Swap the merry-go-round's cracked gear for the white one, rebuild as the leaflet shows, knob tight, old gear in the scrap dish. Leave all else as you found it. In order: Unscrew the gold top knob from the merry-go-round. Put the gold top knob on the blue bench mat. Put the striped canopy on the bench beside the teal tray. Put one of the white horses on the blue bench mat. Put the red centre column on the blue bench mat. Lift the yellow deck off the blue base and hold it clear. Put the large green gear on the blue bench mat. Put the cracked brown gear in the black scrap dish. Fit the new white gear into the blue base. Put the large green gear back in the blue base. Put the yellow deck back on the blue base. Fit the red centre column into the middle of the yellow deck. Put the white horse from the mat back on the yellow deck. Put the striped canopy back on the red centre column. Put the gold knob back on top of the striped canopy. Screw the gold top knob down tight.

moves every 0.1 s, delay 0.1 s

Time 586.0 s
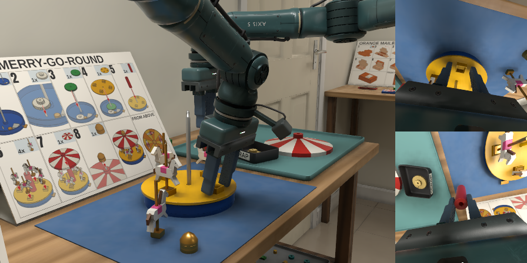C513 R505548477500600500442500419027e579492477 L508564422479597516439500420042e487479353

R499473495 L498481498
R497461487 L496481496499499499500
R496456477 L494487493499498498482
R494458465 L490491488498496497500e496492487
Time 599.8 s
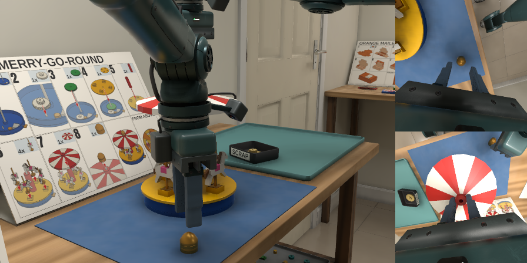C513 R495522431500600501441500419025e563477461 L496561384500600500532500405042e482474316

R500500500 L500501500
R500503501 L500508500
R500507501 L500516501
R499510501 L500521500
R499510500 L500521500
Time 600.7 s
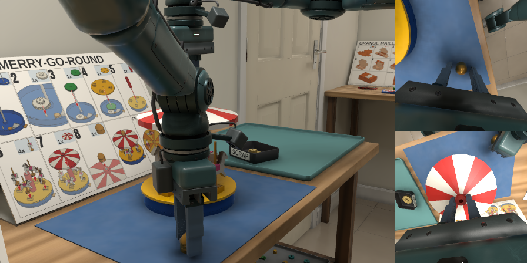C513 R495529431500600501441500419025e563480462 L496572384500600500532500405042e481480319

R499520500 L500501500500500500460
R499514500 L500500500500500500460
R499507500 L500500500
R499503500
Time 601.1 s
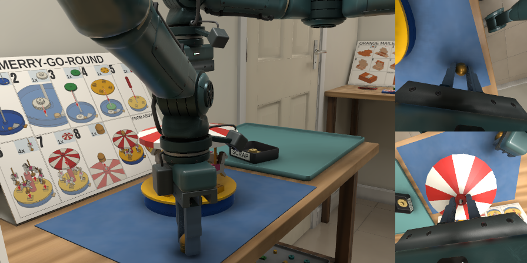C513 R495536431500600501441501419025e563484462 L497573384500600500532500405025e481481319

hold
L499499500
L499492500
L500485500
L500485500
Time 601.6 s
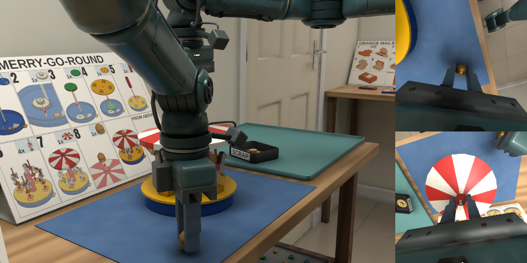C513 R495536431500600501441501419025e563485462 L496570384500600500532500405025e481480319

L500489500
L500494501
hold
hold
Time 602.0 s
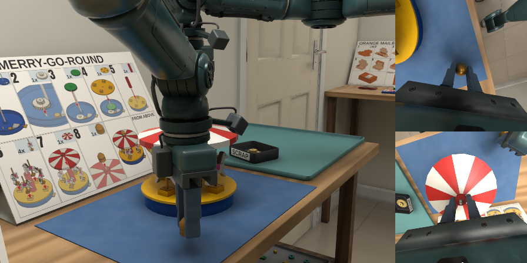C513 R495536431500600501441501419025e563485462 L497566384500600500532500405025e482478317

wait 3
L499501500
hold
L499500500
hold
hold
R499501500500500500519
hold
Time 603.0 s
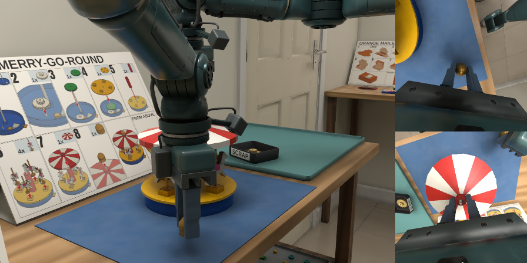C513 R495536431500600501441501419025e563485462 L496566384500600500532500405025e482478317

hold
hold
hold
hold
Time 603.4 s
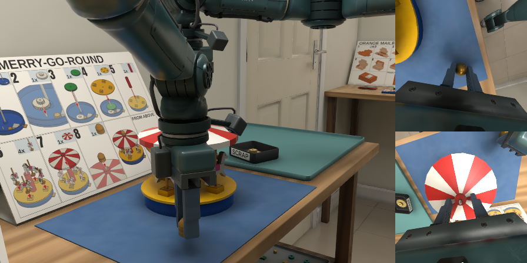C513 R495537431500600501441501419044e563485462 L496566384500600500532500405025e481478317

R500493500
R500482500
R503476502
R506480505501499501500
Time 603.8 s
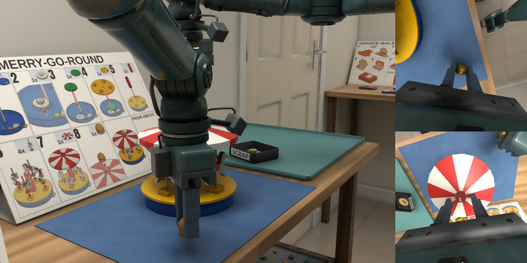C513 R495533431500600501441501419044e563483462 L496566384500600500532500405025e482478317

R511489510502497503500 L500493500e500493500
R514497514504495505500 L500481500
R521503519505493508500 L500467501
R529507526507492511500 L500456502
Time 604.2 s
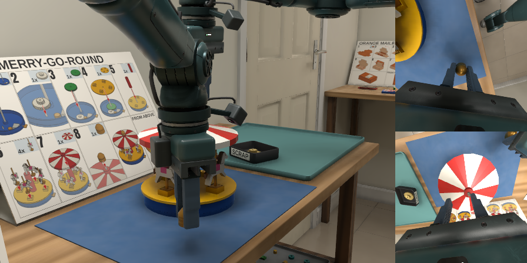C513 R499528435495600504444501417044e568479467 L496563384500600500532500405025e482475317

R535506531507490513500 L500449508
R536506532507490513500 L500449517499500500500e503476508
R533507528506490513500 L499457529499498500500e503476525
R526506523505490512500 L499467541499495500500
